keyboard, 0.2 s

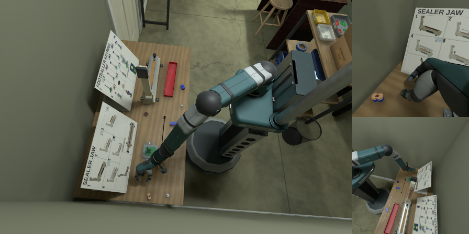R -94 1101 109, -4 81 -59, -100 -1 5, 15, tips 15 25 124, 15 68 125, 6 44 74. Base. Camera 1987, 7 91 40, 100 -7 0

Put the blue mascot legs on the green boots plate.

> d16 f1 s20 i8 q8
